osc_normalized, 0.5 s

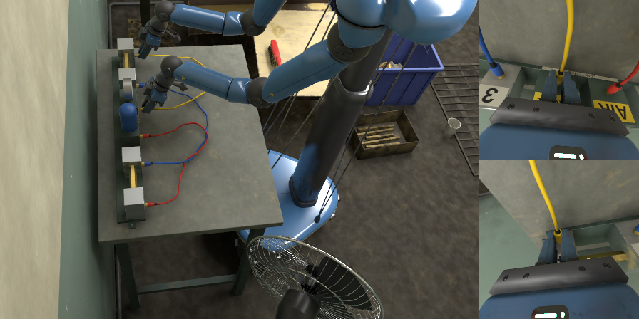R 594 -335 56, 41 0 -91, 0 100 0, 14. L 595 -65 54, 41 0 -91, 0 100 0, 14. Base. Camera 598 1066 1439, -18 -53 -83, -98 16 11

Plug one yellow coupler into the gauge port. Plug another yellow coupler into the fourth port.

[0.101, -0.002, -0.005, 0.000, 0.000, 0.000, 1.00, 0.102, -0.002, -0.001, 0.000, 0.000, 0.000, 1.00, -0.003, 0.000, -0.001]
